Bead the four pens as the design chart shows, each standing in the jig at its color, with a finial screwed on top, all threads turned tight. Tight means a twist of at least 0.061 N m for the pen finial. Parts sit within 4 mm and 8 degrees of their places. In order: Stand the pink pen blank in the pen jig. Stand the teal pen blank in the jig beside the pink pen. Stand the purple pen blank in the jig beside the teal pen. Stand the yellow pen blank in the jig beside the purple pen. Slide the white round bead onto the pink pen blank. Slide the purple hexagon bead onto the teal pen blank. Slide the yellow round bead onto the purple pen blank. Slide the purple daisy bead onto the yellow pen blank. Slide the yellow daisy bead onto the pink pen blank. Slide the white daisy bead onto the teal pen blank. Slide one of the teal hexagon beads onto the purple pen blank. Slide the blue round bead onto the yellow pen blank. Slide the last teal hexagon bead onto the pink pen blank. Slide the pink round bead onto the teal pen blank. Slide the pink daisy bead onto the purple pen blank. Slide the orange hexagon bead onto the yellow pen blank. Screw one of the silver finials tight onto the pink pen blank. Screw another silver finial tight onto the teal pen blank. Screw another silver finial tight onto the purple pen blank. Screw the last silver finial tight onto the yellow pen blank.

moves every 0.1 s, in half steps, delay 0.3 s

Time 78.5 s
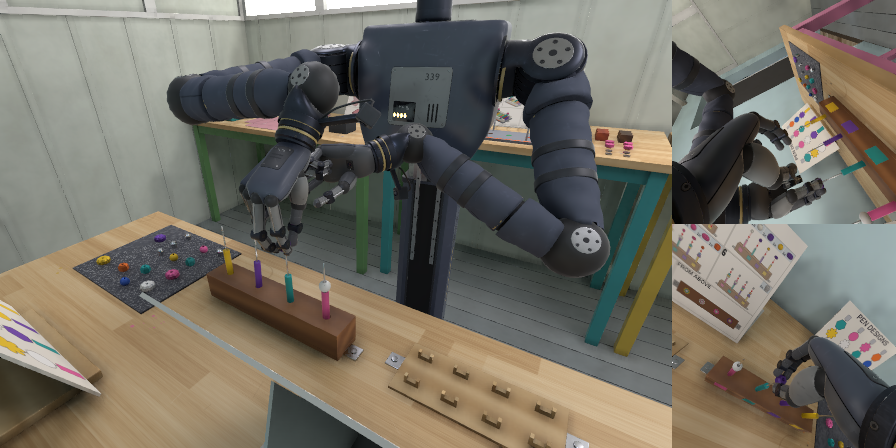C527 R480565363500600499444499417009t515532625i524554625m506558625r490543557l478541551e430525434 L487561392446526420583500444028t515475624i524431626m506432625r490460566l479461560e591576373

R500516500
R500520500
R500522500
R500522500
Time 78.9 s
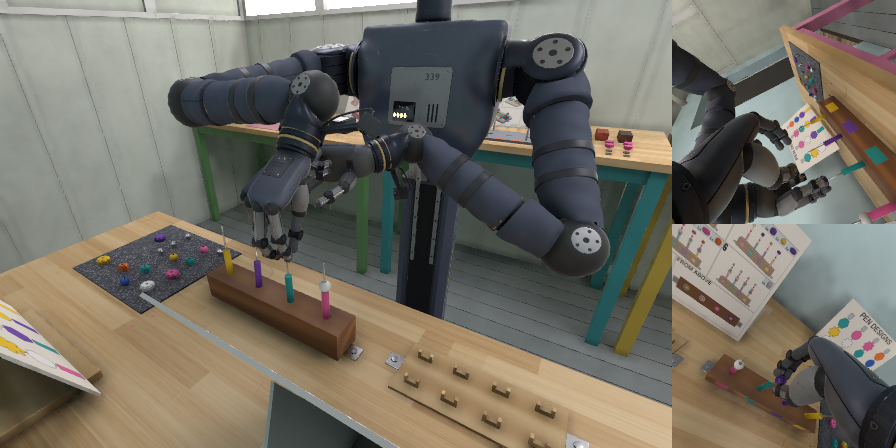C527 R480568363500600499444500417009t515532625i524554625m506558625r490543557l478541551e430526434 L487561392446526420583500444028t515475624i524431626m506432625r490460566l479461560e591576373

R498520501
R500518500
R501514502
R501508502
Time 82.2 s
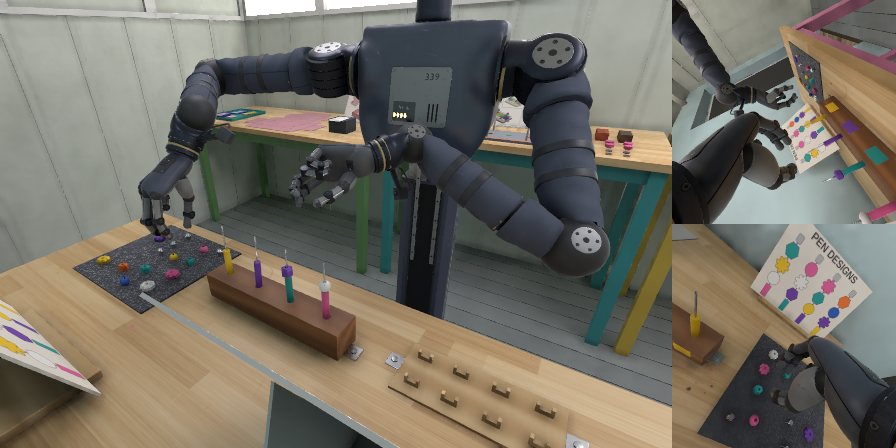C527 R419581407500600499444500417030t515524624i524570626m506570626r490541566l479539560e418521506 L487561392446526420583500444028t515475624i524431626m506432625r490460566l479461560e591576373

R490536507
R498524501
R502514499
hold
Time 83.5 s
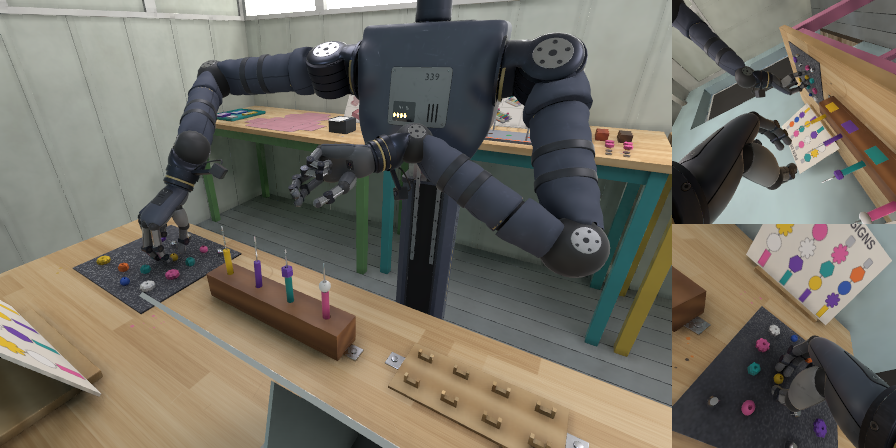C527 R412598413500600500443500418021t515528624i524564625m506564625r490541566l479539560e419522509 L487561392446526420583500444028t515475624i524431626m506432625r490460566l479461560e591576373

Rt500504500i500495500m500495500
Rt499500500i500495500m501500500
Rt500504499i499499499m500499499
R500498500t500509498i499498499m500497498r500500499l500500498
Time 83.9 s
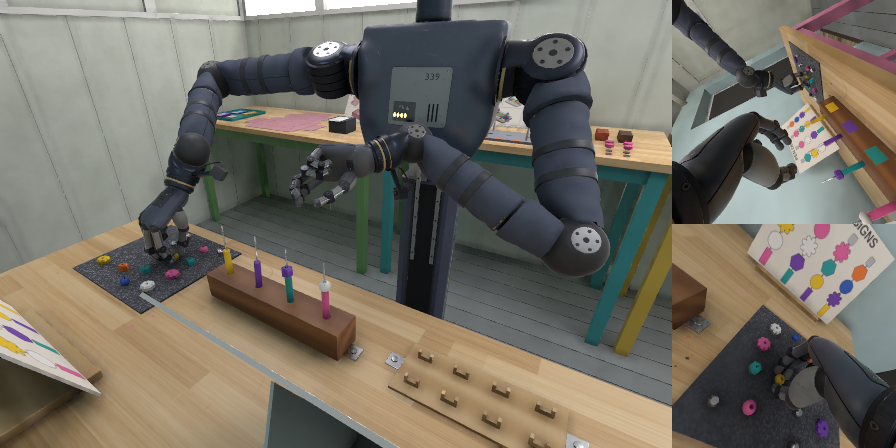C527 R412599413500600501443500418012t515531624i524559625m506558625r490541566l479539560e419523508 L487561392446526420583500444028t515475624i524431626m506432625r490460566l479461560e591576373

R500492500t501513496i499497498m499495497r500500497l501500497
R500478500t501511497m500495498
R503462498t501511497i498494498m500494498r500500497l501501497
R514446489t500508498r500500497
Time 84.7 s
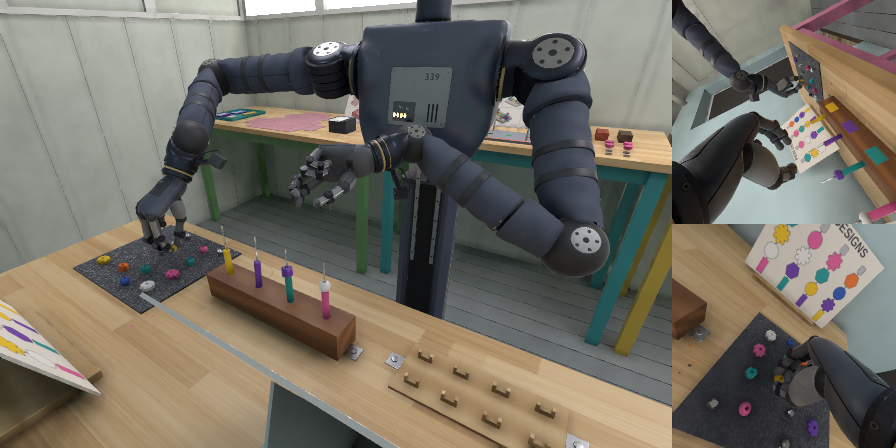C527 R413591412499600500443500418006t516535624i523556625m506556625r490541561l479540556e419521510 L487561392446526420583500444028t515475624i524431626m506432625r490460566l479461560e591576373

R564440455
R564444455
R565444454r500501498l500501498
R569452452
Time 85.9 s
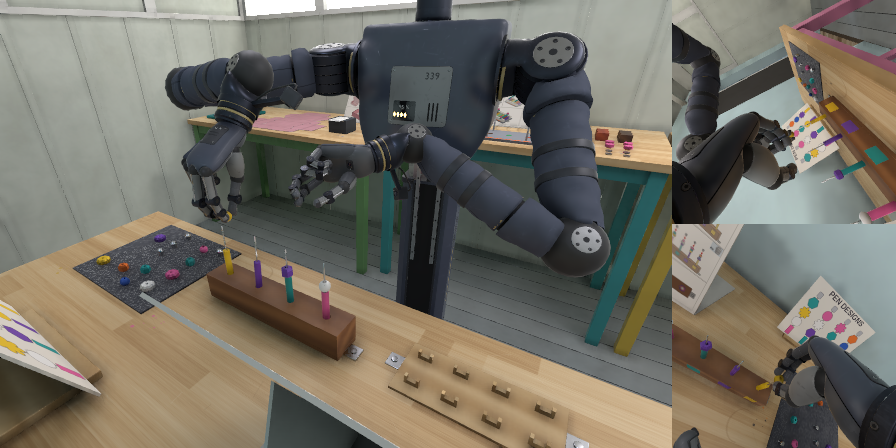C527 R455561382500600501443500418007t516534624i523556625m506555625r490542556l478542551e417523463 L487561392446526420583500444028t515475624i524431626m506432625r490460566l479461560e591576373

R519502486
R510500493
hold
hold
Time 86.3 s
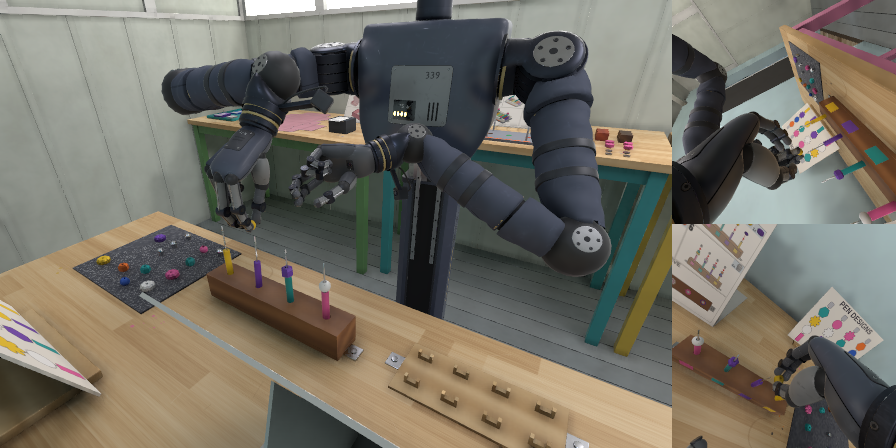C527 R465562375499600501443500418007t516534624i523556625m506555625r490542556l478542551e421523451 L487561392446526420583500444028t515475624i524431626m506432625r490460566l479461560e591576373

hold
R499506498
R496510498499500498500
R497510500
R498508501
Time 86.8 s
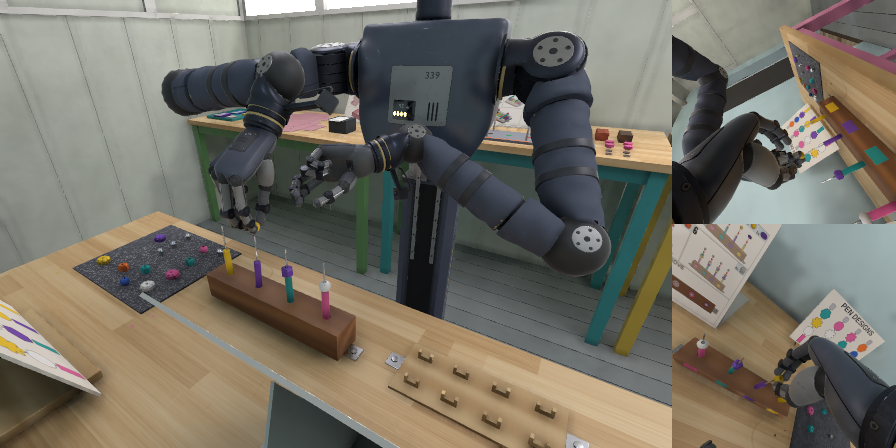C527 R467562374499600501443500418007t516534624i523556625m506555625r490542556l478542551e421523449 L487561392446526420583500444028t515475624i524431626m506432625r490460566l479461560e591576373

R500508500
R502510499
R500512500
R500512500
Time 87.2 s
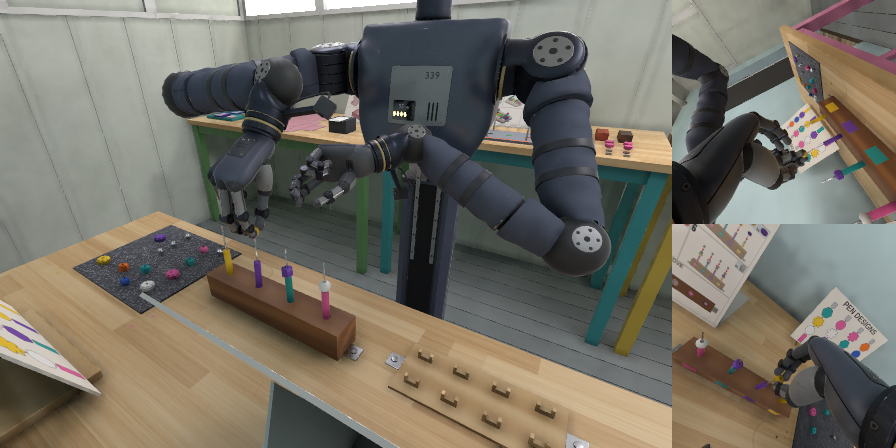C527 R466564374500600500443500418007t516534624i523556625m506555625r490542556l478542551e421524450 L487561392446526420583500444028t515475624i524431626m506432625r490460566l479461560e591576373

R498514501
R497516500t499509497i500496498r499501500
R497518500
R497522500
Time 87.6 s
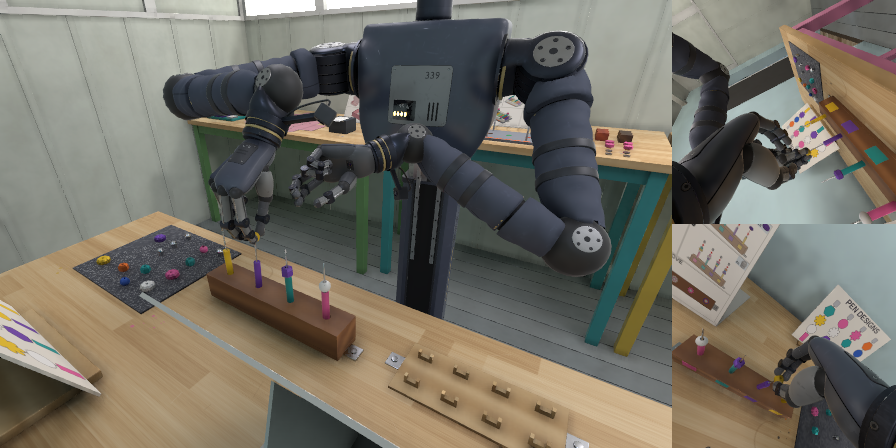C527 R466566374500600500443500418007t516534624i523556625m506555625r490542556l478542551e421526450 L487561392446526420583500444028t515475624i524431626m506432625r490460566l479461560e591576373

R497522500
R497522500
R497518500
R500514500
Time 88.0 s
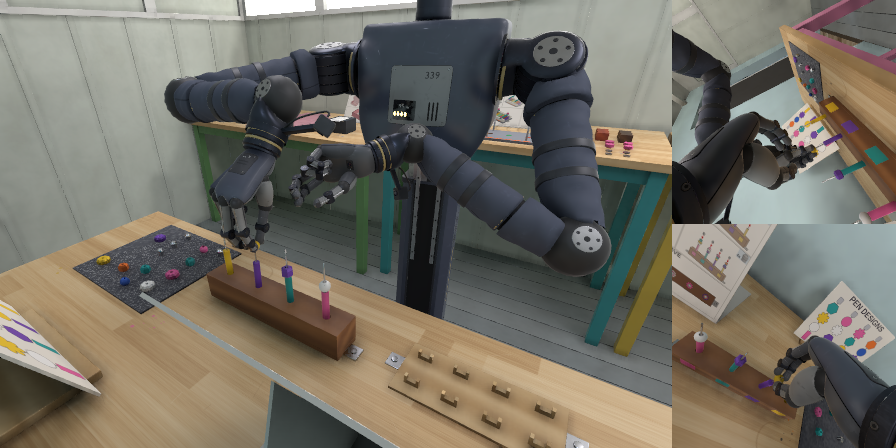C527 R465571373500600500443500418006t515535624i524556625m507555625r490543556l478542551e421528451 L487561392446526420583500444028t515475624i524431626m506432625r490460566l479461560e591576373

hold
R500502500t499505499i499498500m499497499
Rr500500501l500500501
hold
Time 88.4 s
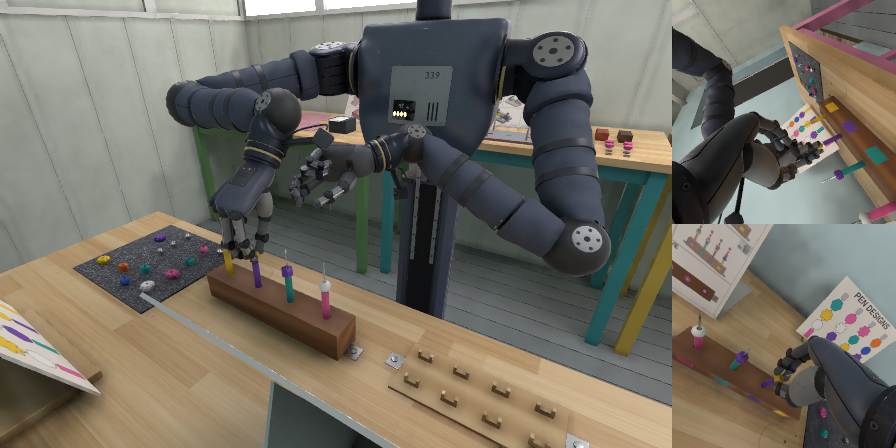C527 R465575373500600500443500418006t515535624i524556625m507555625r490543556l478542551e421529451 L487561392446526420583500444028t515475624i524431626m506432625r490460566l479461560e591576373

hold
Rt500504499m500498499
Rt500501500i500499500m500499500
R500500500t500499500i500501500m500501500
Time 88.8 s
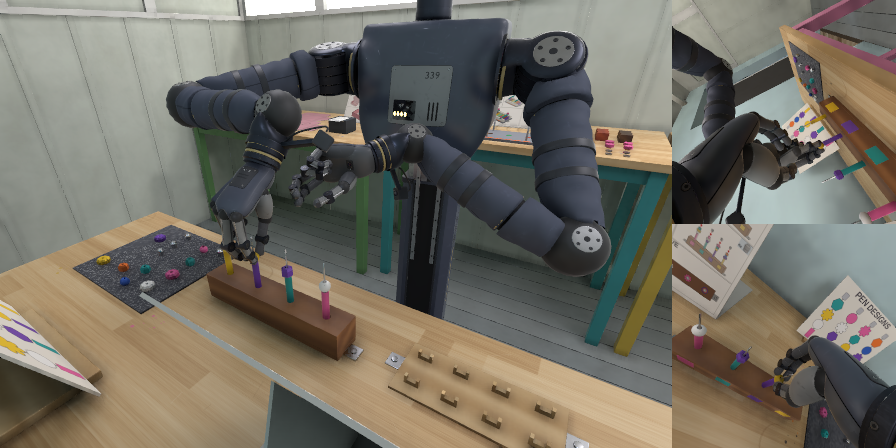C527 R465575373500600500443500418007t515534624i524556625m506556625r490543557l478542552e421530451 L487561392446526420583500444028t515475624i524431626m506432625r490460566l479461560e591576373

R500498500t500498500i500502500m500502500
R500482500t500497500i500504500m500504500
R500460503t500496500i500505500m500505500
R490442513t500489500i500513500m500513500r500500502l500500501
R473436525t500488500i500515500m500515500r500497504l501498505
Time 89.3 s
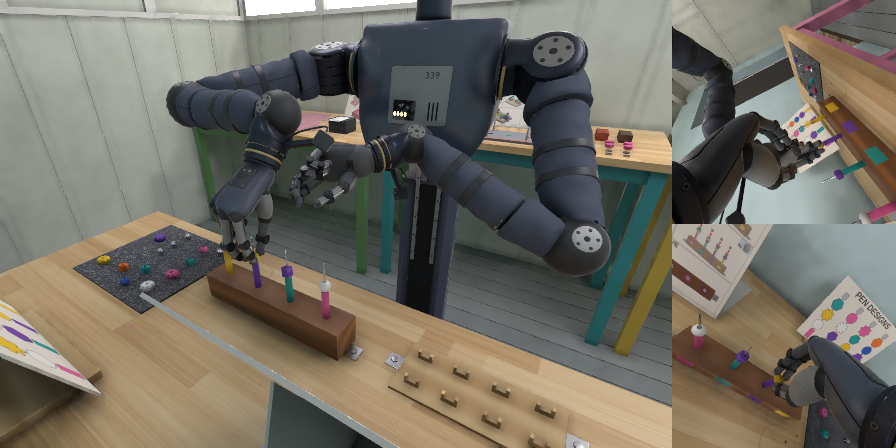C527 R465575373500600500443500418009t515533625i524557626m506556626r490543557l478542552e421530451 L487561392446526420583500444028t515475624i524431626m506432625r490460566l479461560e591576373

R451454544i500511500r500497504l501499503
R431480561m501505500r500499503l501498504
R423496567r500500502l501498503
R421506568r500499503
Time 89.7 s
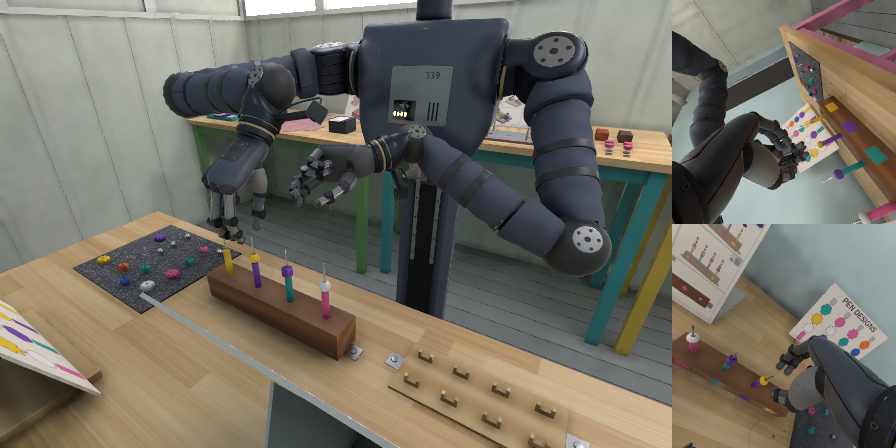C527 R462564376500600500443500418032t515523625i524570626m506569625r490542559l478541553e419524455 L487561392446526420583500444028t515475624i524431626m506432625r490460566l479461560e591576373

R424516566r500500502l500500502
R426524565r500500502
R428532564r500500502
R429536565r500500502
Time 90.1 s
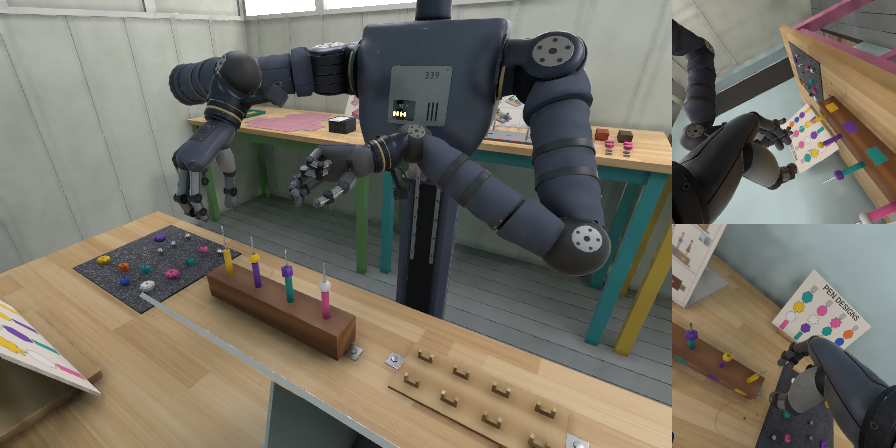C527 R448561388500600500443500418041t515519625i524575625m506574626r490540562l479539557e415522478 L487561392446526420583500444028t515475624i524431626m506432625r490460566l479461560e591576373

R428540564l501500501
R429540562
R429540562
R429540562
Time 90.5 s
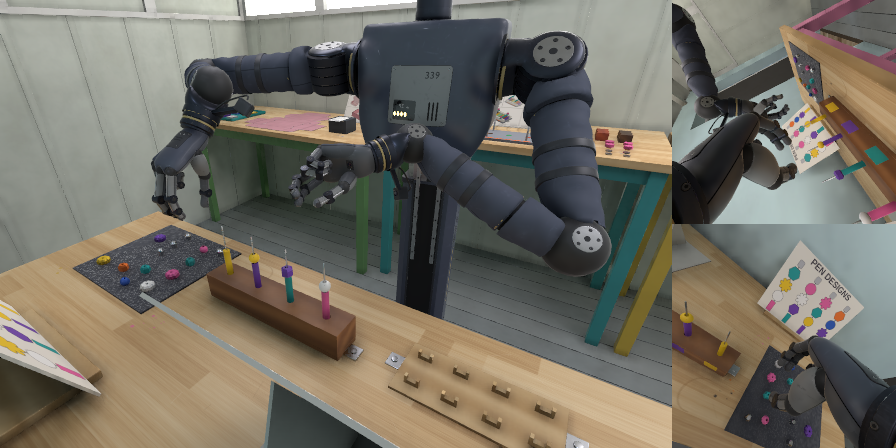C527 R429568404500600500444500417041t515518625i524575625m507574626r490540566l478539559e417520502 L487561392446526420583500444028t515475624i524431626m506432625r490460566l479461560e592576373

R428538564
R429540562
R434540559e519488533
R442540553e515496524
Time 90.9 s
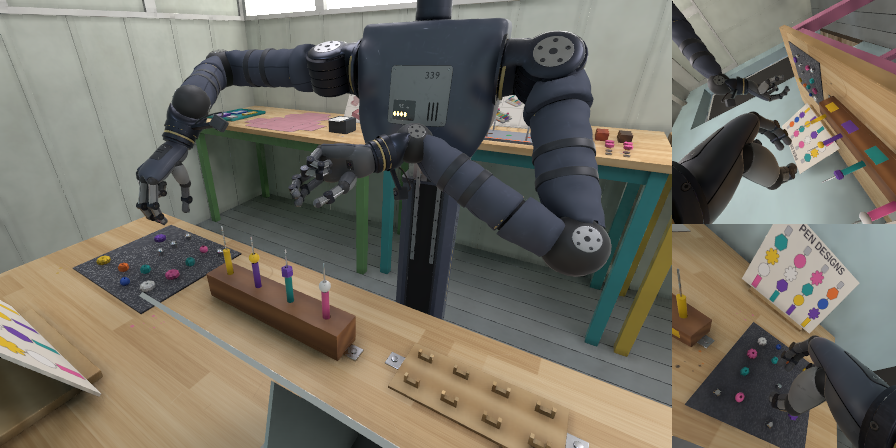C527 R413578418500600500444500417041t515518625i524575625m507574626r490540566l479539560e423516518 L487561392446526420583500444028t515475624i524431626m506432625r490460566l479461560e591576373

R457542537
R474544522
R488536511
R497526502
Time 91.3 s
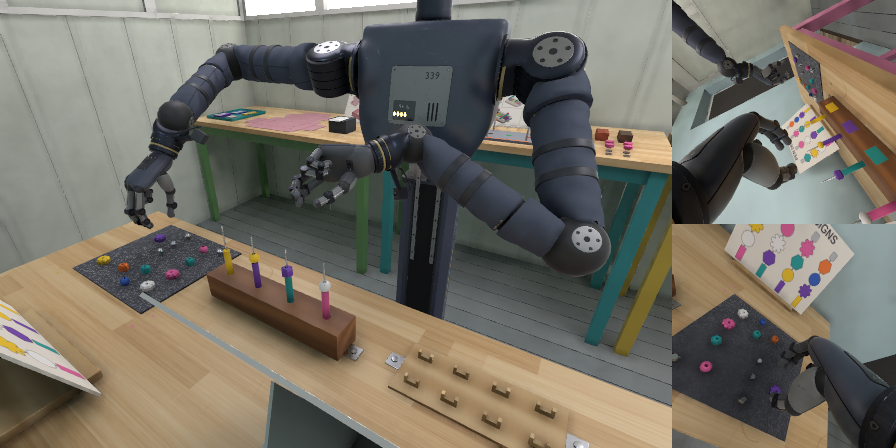C527 R398587431500600500444500417041t515518625i524575625m507574626r490540566l479539560e428513526 L487561392446526420583500444028t515475624i524431626m506432625r490460566l479461560e591576373

R502514499
hold
R501500502
hold
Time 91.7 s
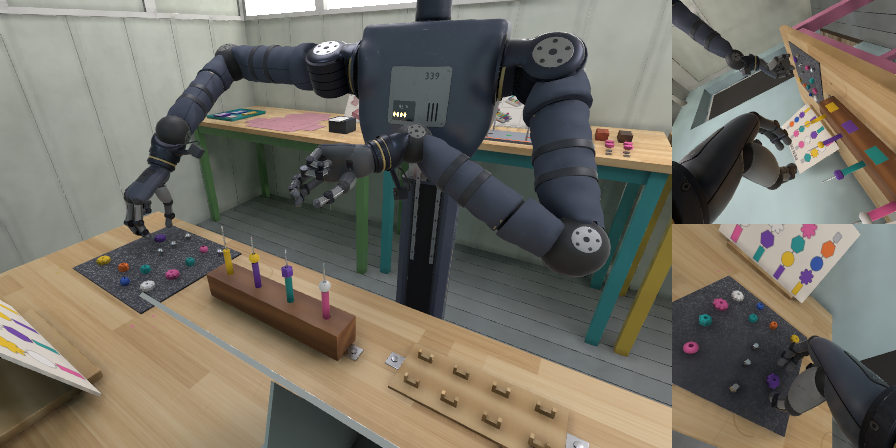C527 R394594434500600500443500418041t515518625i524575625m507574626r490540566l479539560e427513525 L487561392446526420583500444028t515475624i524431626m506432625r490460566l479461560e591576373

hold
hold
R499512498t500506500i500494500m500494500
R499522498500498500500
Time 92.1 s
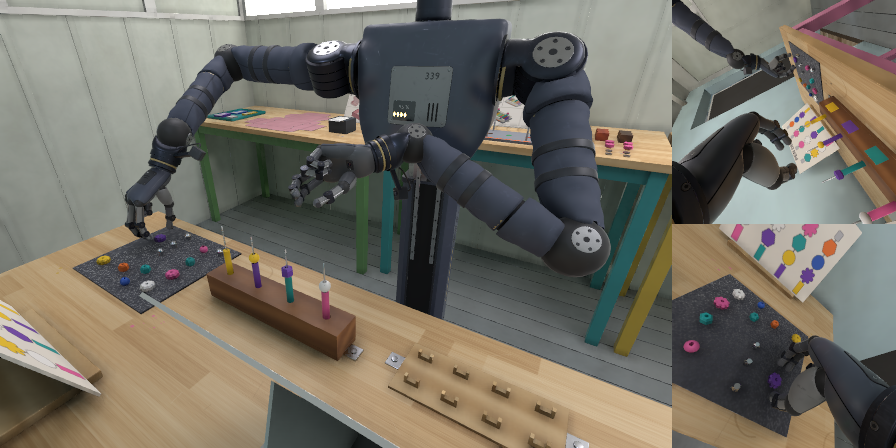C527 R395595434500600500443500418041t515518625i524575625m507574626r490540566l479539560e427513525 L487561392446526420583500444028t515475624i524431626m506432625r490460566l479461560e591576373

R500522500t500506500i500494500m500494500
R500514500t500505500i500494500m500494500
Rt500505500i500494500m500494500
Rt500506500i500494500m500494500
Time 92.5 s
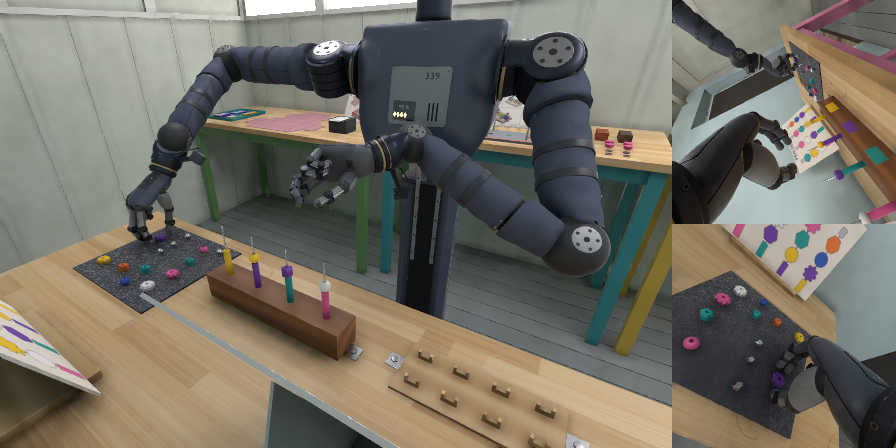C527 R394598434500600500444500417031t515523625i524569626m507569626r490540566l479539560e426514524 L487561392446526420583500444028t515475624i524431626m506432625r490460566l479461560e591576373

Rt501506500i500494500m500494500
Rt501507500i500494500m500494500
Rt501505499i499498499m500499499
Rt501509497i499498498m500498498r500500499l500500499
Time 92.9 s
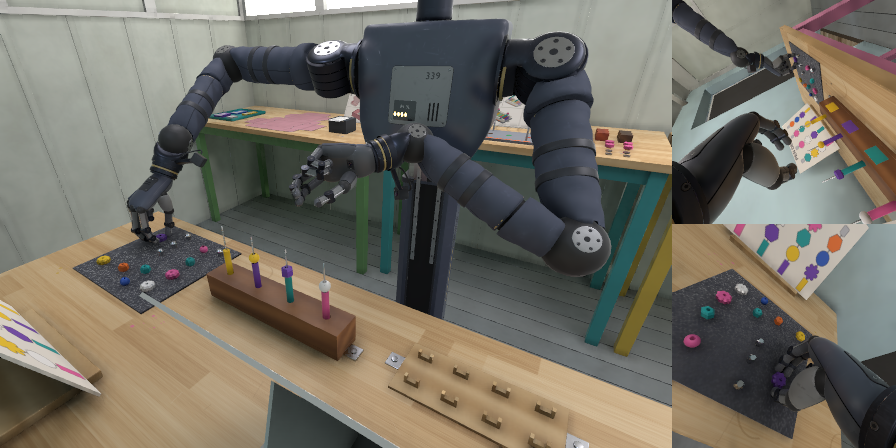C527 R395599434500600500444500417022t514526625i524562626m507562626r490540566l479539560e426514524 L487560392446526420583500444028t515475624i524431626m506432625r490460566l479461560e591576373

R500502500t501514496i499496498m499496497r500500497l500500497
R500496500t501515496l501500497
R500478500t501511498r500500497
R505460496t501508498m500496499r500500497l501500497
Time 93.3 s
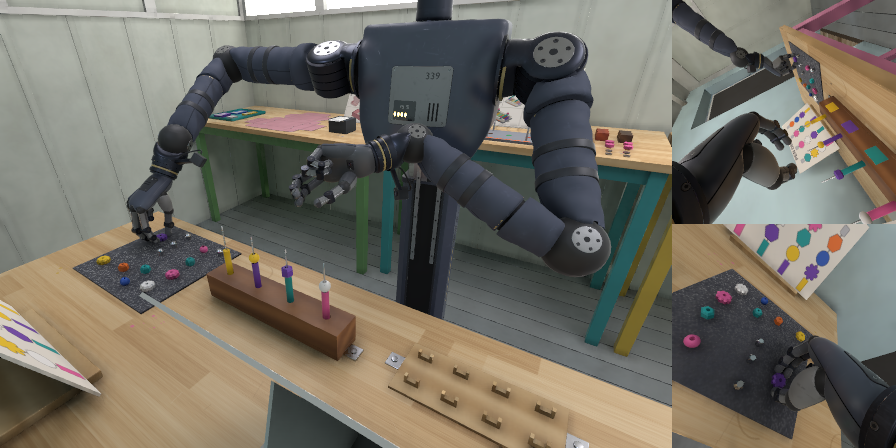C527 R395599434500600500444500417019t515527625i524561625m507560625r490540566l479539559e426514524 L487561392446526420583500444028t515475624i524431626m506432625r490460566l479461560e591576373

R518446484
R533438468r500500497l500500498
R550442453t501509498l500501498
R563452443t501510498r500501498
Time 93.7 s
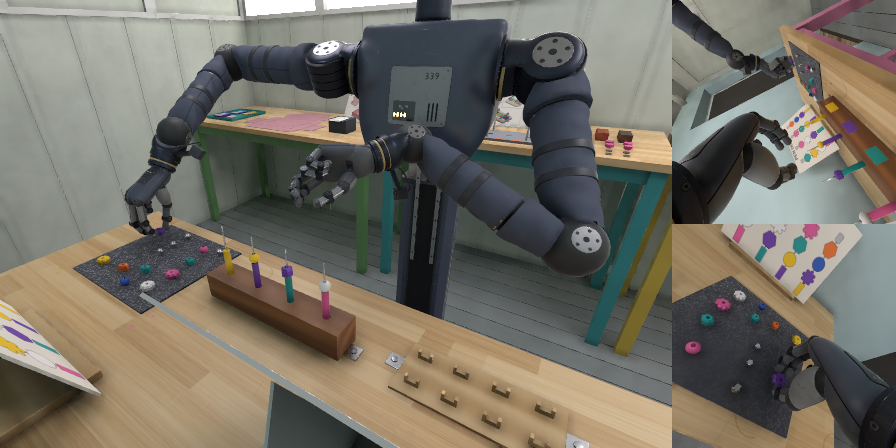C527 R395593434500600500444500417018t514528625i524562625m506561625r490540562l479539555e427513525 L487561392446526420583500444028t515475624i524431626m506432625r490460566l479461560e591576373

R568458437t501511497i499494498m500495498r500501498l500501498
R569460436t501512497r500501498
R569458436l500501499
R568458437r500501499l500501499
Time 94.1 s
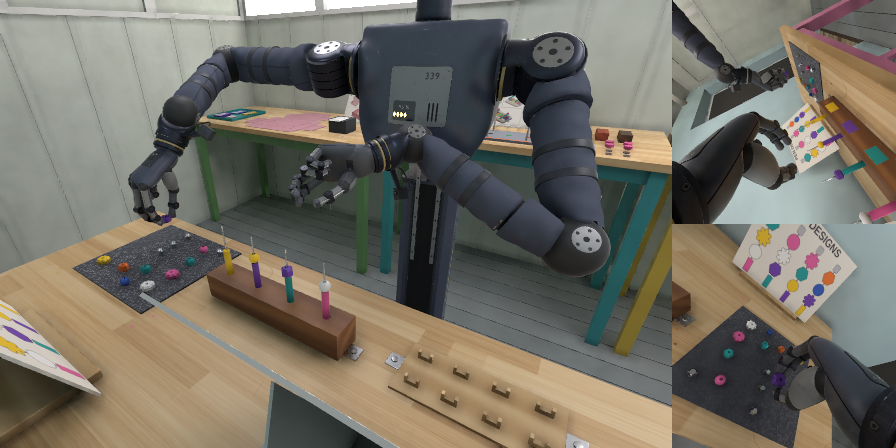C527 R407581423500600500444500417018t514528625i524561625m506561626r490540559l479540553e426514523 L487561392446526420583500444028t515475624i524431626m506432625r490460566l479461560e591576373

R569460439e471516424
R571460438500500500500e474510417
R569460436r499501499l500501499
R568464437
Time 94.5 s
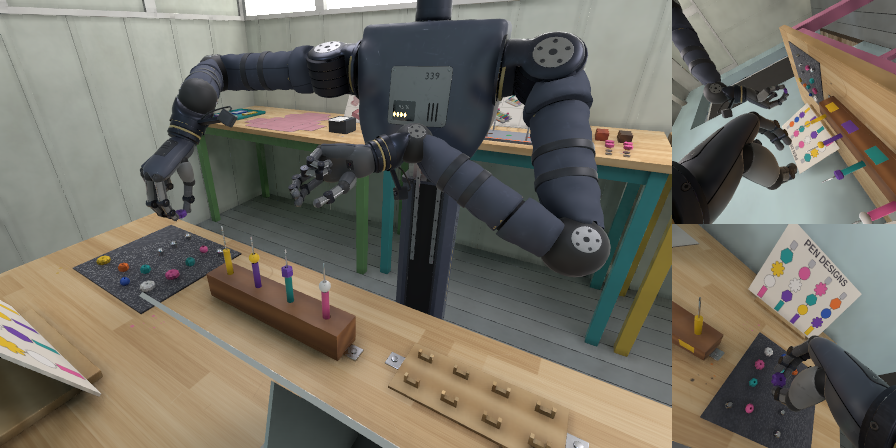C527 R423572409500600500444500417018t514528624i524561625m506561625r490541557l478541552e420519511 L487561392446526420583500444028t515475624i524431626m506432625r490460566l479461560e591576373

R566470438t501510498r500501499
R563480443t501509498i499495499m500496498r500501499
R553492453r500501500l500499501
R541498462
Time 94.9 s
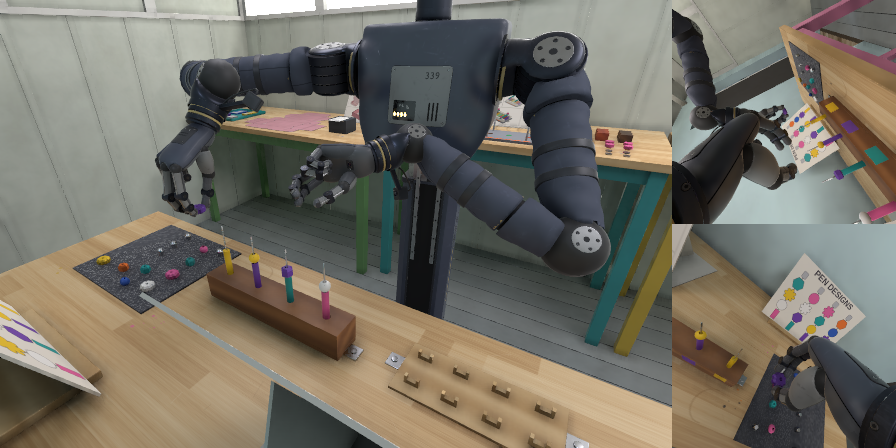C527 R438563395500600500444500417018t514528624i524561625m506560625r490542556l478542551e415521491 L487561392446526420583500444028t515475624i524431626m506432625r490460566l479461560e591576373

R531502472r500500501
R521502482
R510502493
hold
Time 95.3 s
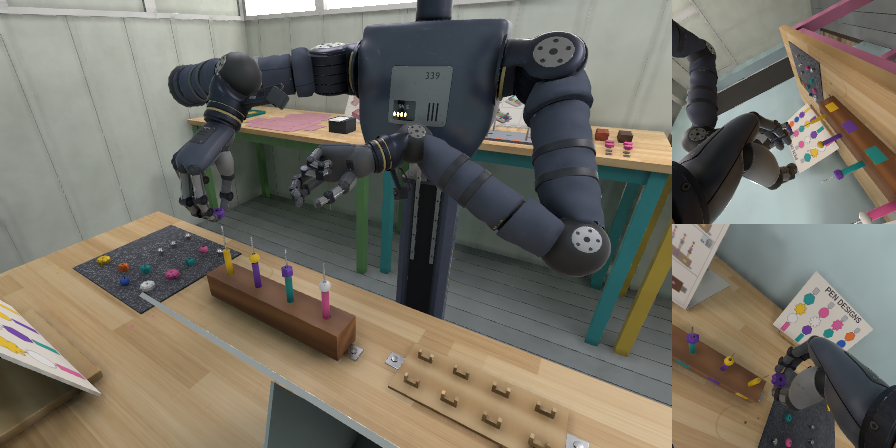C527 R449562385500600500444500417018t514528625i524561626m507561625r490543556l478541551e415523473 L487561392446526420583500444028t515475624i524431626m506432625r490460566l479461560e591576373

hold
R500500500
hold
R499502498
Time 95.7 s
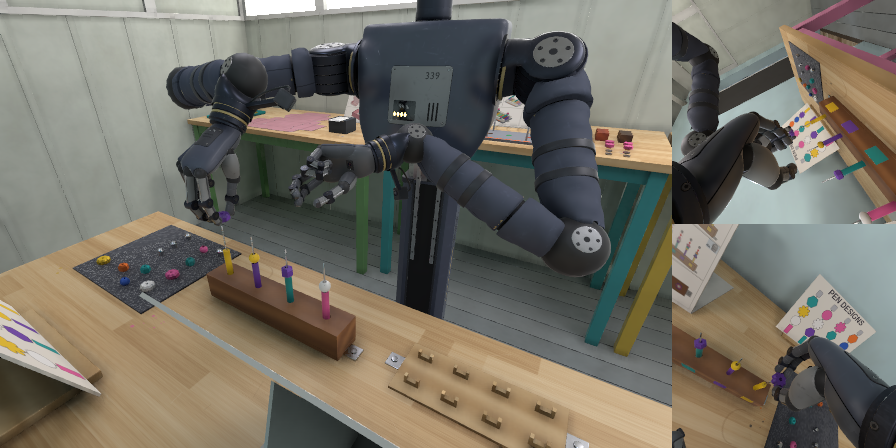C527 R451562384500600500444500417018t514528625i524561626m507560625r490542557l478541552e416523468 L487561392446526420583500444028t515475624i524431626m506432625r490460566l479461560e591576373

R498506497
R496508498
R497508500
R500508500
R500508500
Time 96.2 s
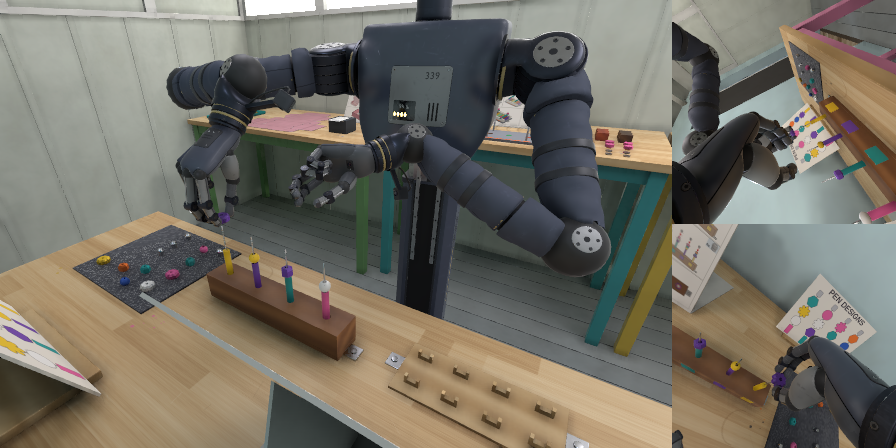C527 R451563383500600500444500417018t514528625i524561626m507560625r490542557l478541552e416523468 L487561392446526420583500444028t515475624i524431626m506432625r490460566l479461560e591576373

R500508500
R500510500
R500510500
R500512500
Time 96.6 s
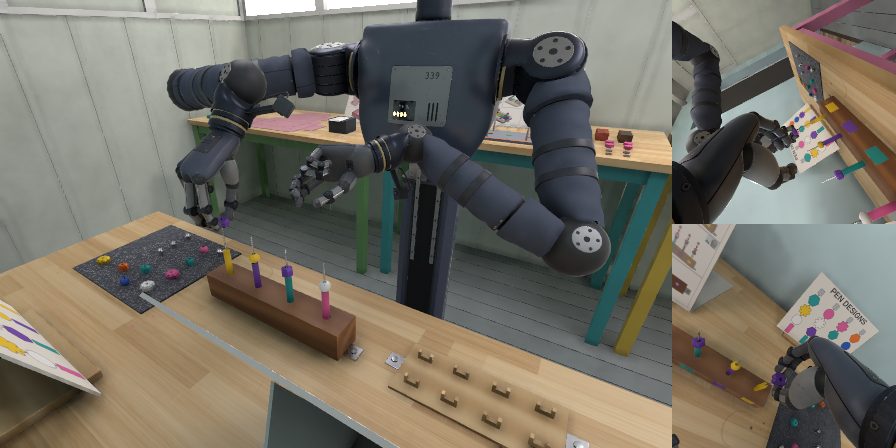C527 R451564383500600500444500417018t514528625i524561626m507560625r490542557l478541552e416524469 L487561392446526420583500444028t515475624i524431626m506432625r490460566l479461560e591576373

R500514500
R500516500
R500518500
R500522500
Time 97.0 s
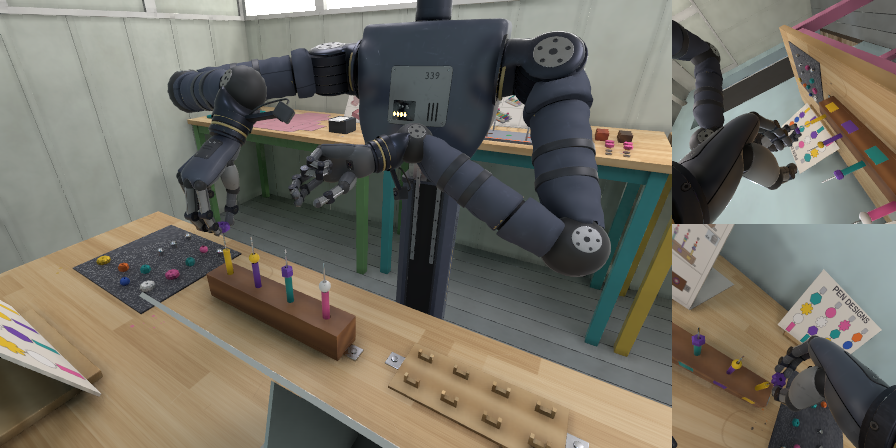C527 R450567383500600500444500417018t514528625i524561626m507561625r490542557l478541552e416525469 L487561392446526420583500444028t515475624i524431626m506432625r490460566l479461560e591576373

R500522500
R502522499
R500518500t502509498
R500514500
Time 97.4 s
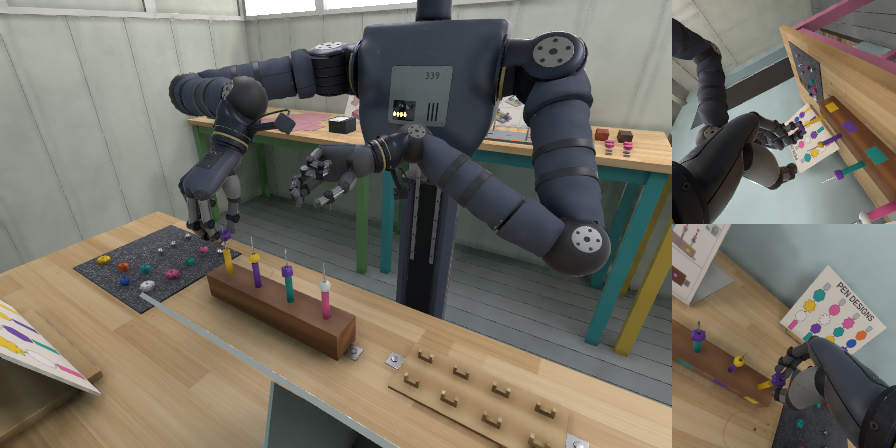C527 R450571383500600500444500417018t514528625i524561626m507560625r490542557l478541552e416527469 L487561392446526420583500444028t515475624i524431626m506432625r490460566l479461560e591576373

hold
hold
hold
R500500500t501505499i499497499m500498499
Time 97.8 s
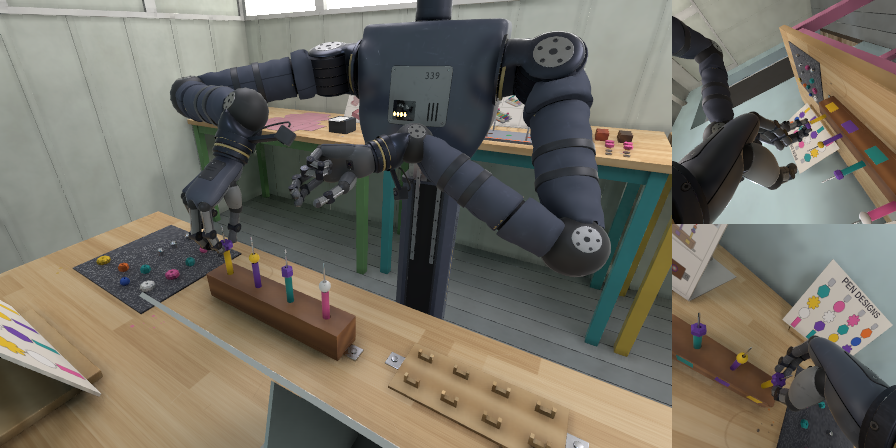C527 R450575383500600500444500417018t515528625i524561626m507560625r490542557l478541552e416529470 L487561392446526420583500444028t515475624i524431626m506432625r490460566l479461560e591576373

R500502500t499500500i500499500m500499500
Rt500498500i500502500m500502500
R501498502t500498500i500503500m500503500
R501480502t500497500i500504500m500504500
R498460501t500493500i500509500m500509500r500500502l500500501
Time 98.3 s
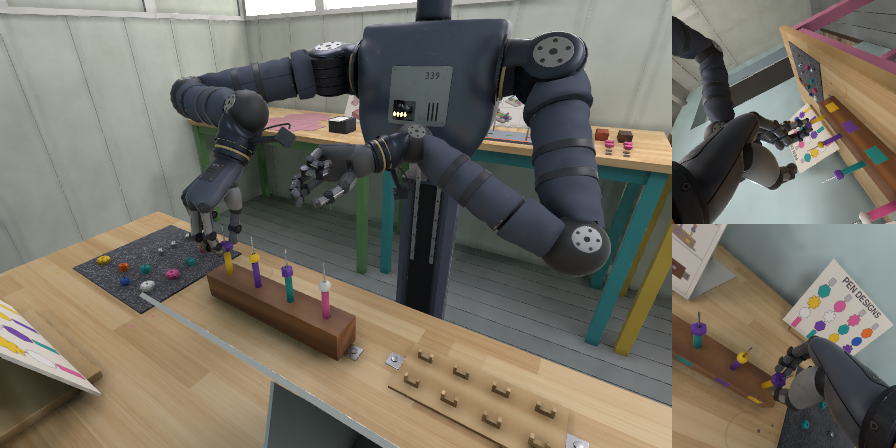C527 R450576383500600500444500417019t515527625i524562626m507561625r490542557l478541552e416529469 L487561392446526420583500444028t515475624i524431626m506432625r490460566l479461560e591576373

R490438503t500493500i500511500m500511500r500497503l501498503
R477430509501500502500r500498506l501497504
R446456521t500499500
R417492532r500500504l501499503
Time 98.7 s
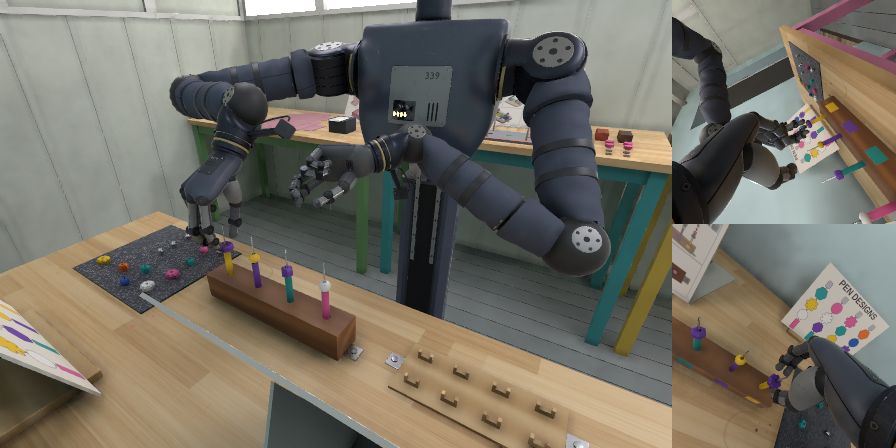C527 R450573383500600500444500417026t515524625i524565626m507564625r490542557l478541552e416527470 L487561392446526420583500444028t515475624i524431626m506432625r490460566l479461560e591576373

R406516538
R406528538r500500502
R409536535r500500502l500500501
R412538536
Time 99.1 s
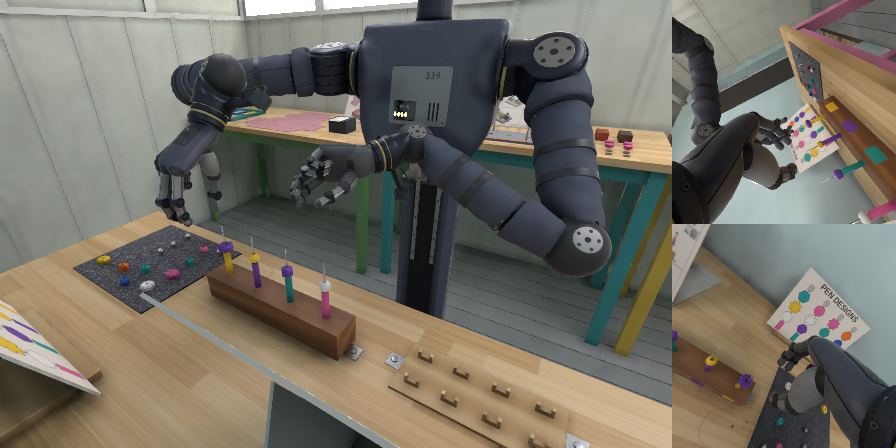C527 R439562387499600500444500417041t515519625i524575626m507574625r490540563l479538556e415522479 L487561392446526420583500444028t515475624i524431626m506432625r490460566l479461560e591576373

R412536536l500501501
R409536535
R409538535l500501501
R412538536
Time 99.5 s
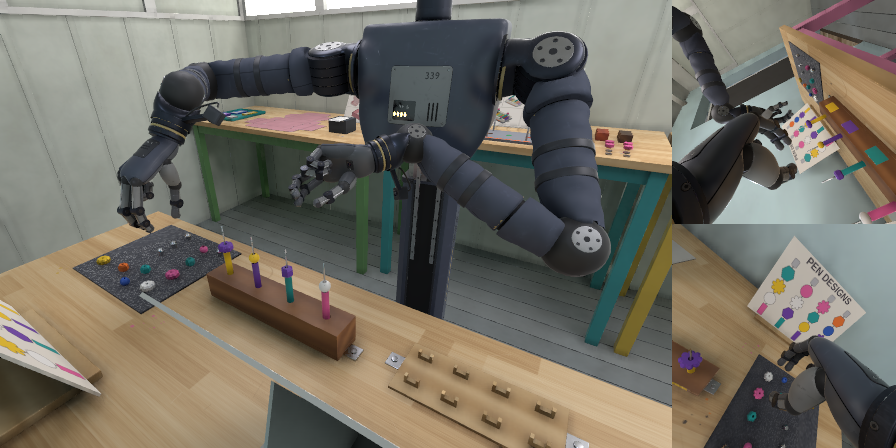C527 R418570395500600500444500417041t515519625i524575626m507574625r490540566l479538558e416522495 L487561392446526420583500444028t515475624i524431626m506432625r490460566l479461560e591576373

R412538536
R411536534
R417536532
R427538529
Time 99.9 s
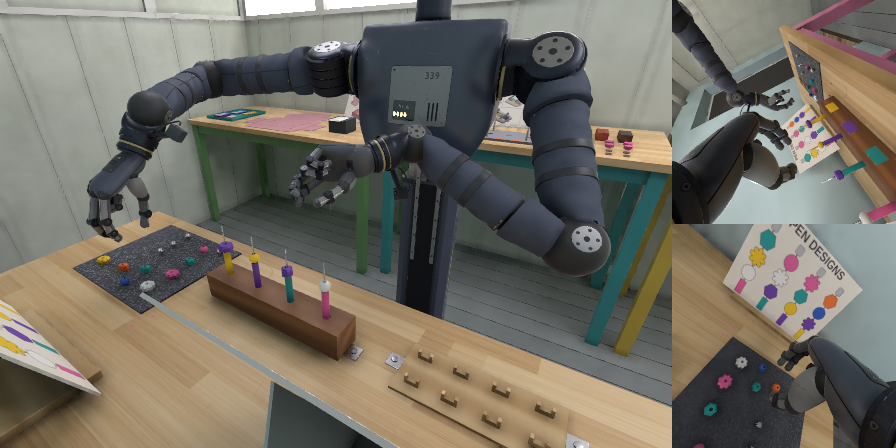C527 R398578403500600500444500417041t515519625i524575626m507574625r490540566l479539559e417521503 L487561392446526420583500444028t515475624i524431626m506432625r490460566l479461560e591576373

R447542522
R465542513
R485536506e498502494
R497526500e498496494
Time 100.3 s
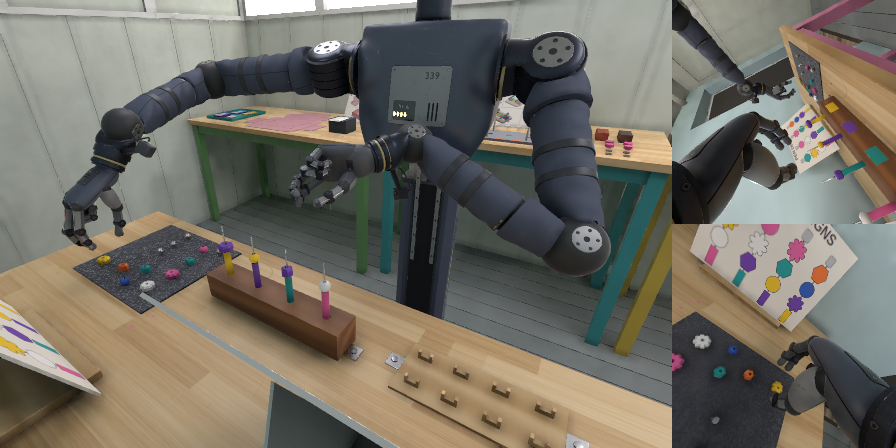C527 R379587410500600500444500417041t515519625i524575626m507574625r490540566l478539559e418522504 L487561392446526420583500444028t515475624i524431626m506432625r490460566l479461560e591576373

R502512499e499500496
hold
R501502502
hold
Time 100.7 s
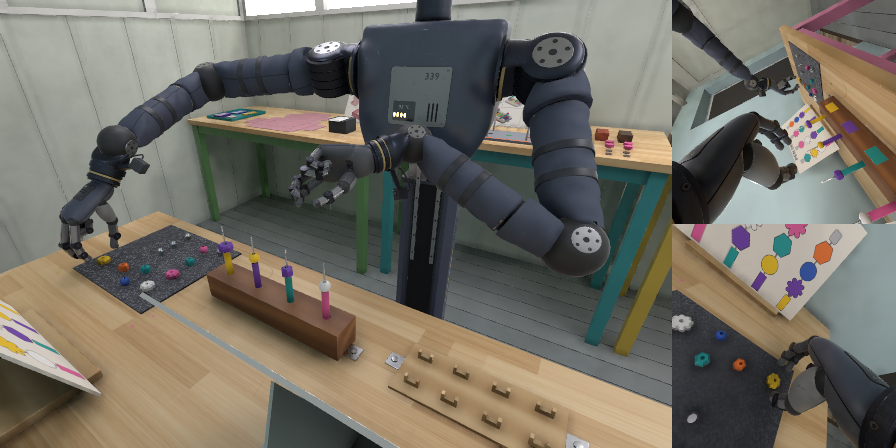C527 R374595411499600500444500417041t515519625i524575626m507574625r490540566l478539559e417523503 L487561392446526420583500444028t515475624i524431626m506432625r490460566l479461560e591576373

R500502500t500506500i499494500m500496500
R500512500499502498500m500495500
R500522500t500506500i500493500m500495500
R500520500t500506500i500493500m500495500
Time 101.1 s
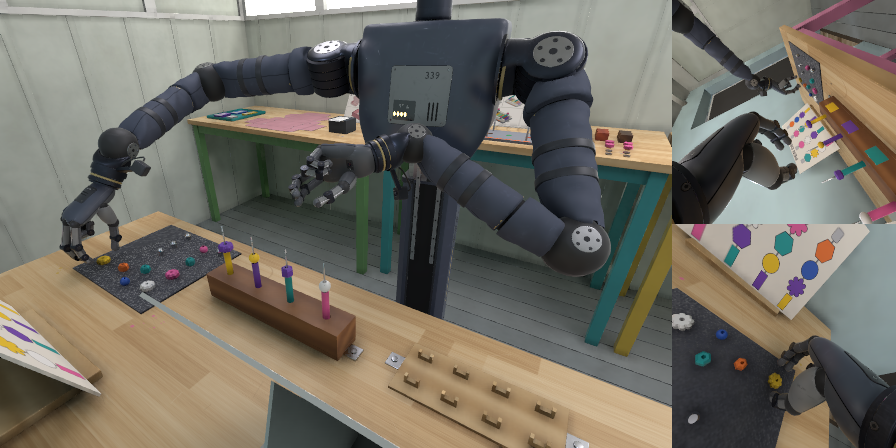C527 R375595412499600500444500417041t515519625i524575626m507574625r490540566l479539559e417523502 L487561392446526420583500444028t515475624i524431626m506432625r490460566l479461560e591576373

R500512500t500505500i500493500m500495500
R502506499t500506500i500493500m500495500
Rt500506499i500493499m500495500
R500506500t501502499i500498499m500495500
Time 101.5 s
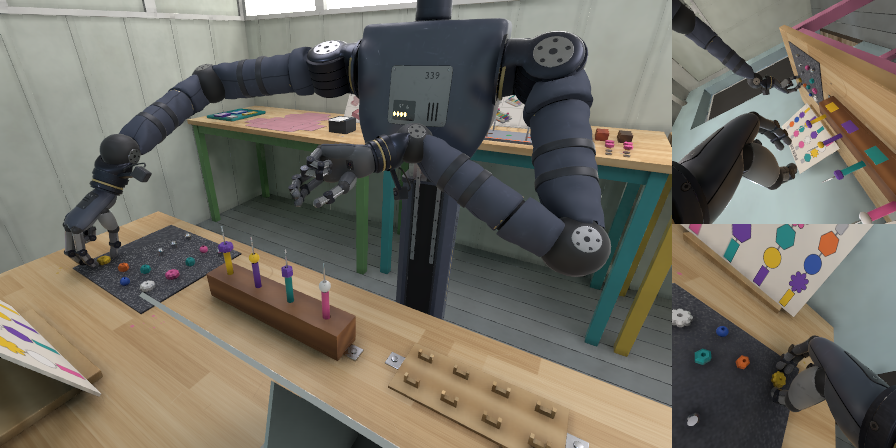C527 R375599411500600500443500418027t515526625i524567626m507568625r490540566l479539559e417524502 L487561392446526420583500444028t515475624i524431626m506432625r490460566l479461560e591576373

Rm500495500
Rt501506499i499496499m500499499
Rt501511498i499494499m499499499r500500499l500500499
R500502500t501515497i499493498m499497498r500500497l501500497
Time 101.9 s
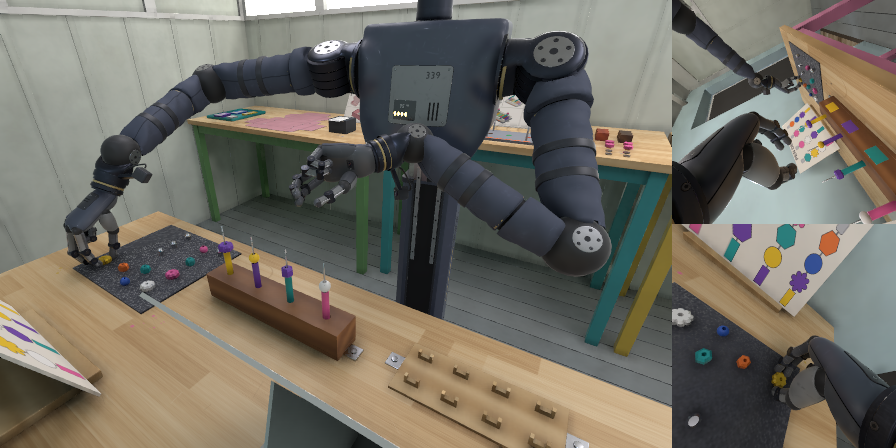C527 R375599411500600500443500418020t514527625i524562626m507563626r490540566l479539559e417524501 L487561392446526420583500444028t515475624i524431626m506432625r490460566l479461560e591576373

R500496500
R500480500i499492498m500496498r500500497l501501497
R503460498t502510498i499492498r500500497
R522444489t502508498i499493498m500497499r500500497l500500498
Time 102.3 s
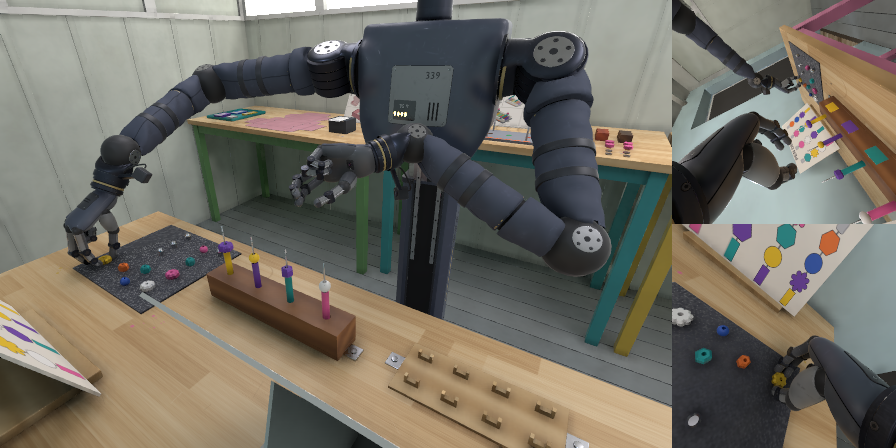C527 R375599412500600500443500418019t514528625i524561626m506562625r490540565l478539559e417524501 L487561392446526420583500444028t515475624i524431626m506432625r490460566l479461560e591576373

R543438481r500500497l500500498
R563446471l500500498
R576454461t501511497r500501498l500501498
R583458458t501512497i498493498r500501498
